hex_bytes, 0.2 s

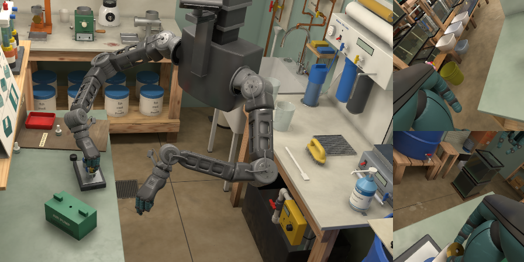R -297 1236 1546, 0 100 1, 66 1 -75, 8, tips 15 31 124, 15 64 126, 7 44 64, -10 42 56. L -51 1154 1233, 0 100 -1, 54 1 84, 16, tips 15 -25 124, 15 -69 126, 7 -43 74, -10 -40 66. Base. Camera 1342, 6 54 84, 99 -12 0

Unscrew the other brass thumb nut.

8047FD7FF7FE7FF345FFF800800800800800800800800800800800800800800800800800800D6E800800800800800800800800800800800800800800800
